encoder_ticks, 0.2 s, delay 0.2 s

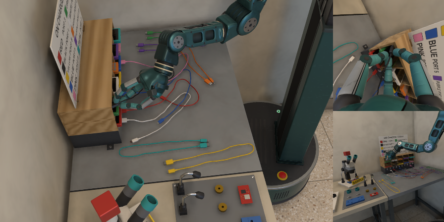R joints -39 18 87 27 -63 53, 535 381 188, 80 36 -48, 57 -69 44, 10, tips 0 -9 153, 18 11 156, -8 4 153. Torso joints 738. Base. Camera 245 1081 1058, 13 -61 -78, -99 -14 -6
1607,2248,3039,2356,1332,2646,10,0,-9,153,18,11,156,-8,4,153,738,0,0,2048

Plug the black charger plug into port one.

1600,2250,3043,2351,1330,2655,8,0,-9,152,18,10,156,-7,4,152,738,0,0,2048
